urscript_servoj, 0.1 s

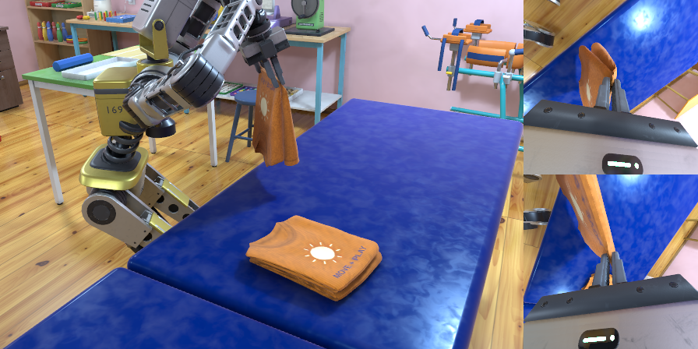R joints 126 53 -81 115 -71 100 -37, 380 -189 307, 36 8 -93, 90 21 37, 7. L joints 145 7 -98 97 123 -88 8, 342 -29 306, 36 8 -93, 90 21 37, 6. Torso joints 230. Base. Camera 308 -1382 615, 2 90 -43, 100 -3 -1
servoj([2.1968, 0.9259, -1.4174, 2.0003, -1.2383, 1.7519, -0.6518]) # right
rq_move(240) # right
servoj([2.5354, 0.1233, -1.7076, 1.6871, 2.1455, -1.5437, 0.1319]) # left
rq_move(241) # left
set_torso([0.230])
set_base([0.000, 0.000, 0.0000])

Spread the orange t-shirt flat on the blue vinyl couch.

servoj([2.1961, 0.9281, -1.4171, 2.0014, -1.2390, 1.7512, -0.6541]) # right
servoj([2.5352, 0.1199, -1.7079, 1.6819, 2.1456, -1.5456, 0.1309]) # left
rq_move(242) # left
set_base([-0.016, -0.001, 0.0963])
